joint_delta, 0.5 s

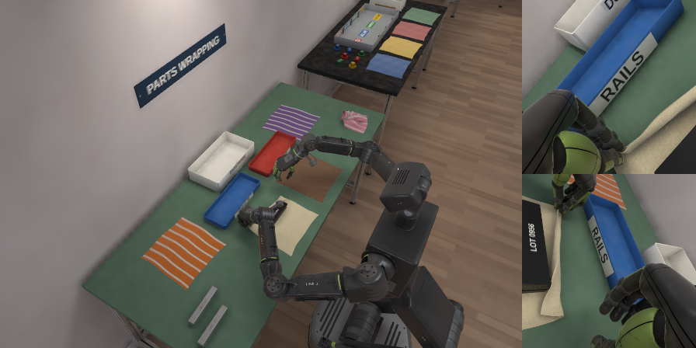R joints 73 44 -61 86 81 -66 -13, 583 -180 102, 7 1 -100, 66 75 5, 23, tips 15 28 124, 21 66 125, 4 66 126, -13 66 122, -28 68 109. L joints 67 28 -68 86 43 -66 38, 612 80 29, 8 0 -100, -95 31 -8, 0, tips 15 -40 125, 22 -50 126, 6 -50 127, -12 -47 122, -27 -49 109. Torso joints 344. Base. Camera 30 890 1407, 37 -58 -73, -85 -53 -1

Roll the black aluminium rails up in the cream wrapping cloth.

R518470509403570444379499t500499499i500500500m500501500l501501500 L506482502451539497466500t505462480i497521490m499513493r500499500l500499500 B500500500
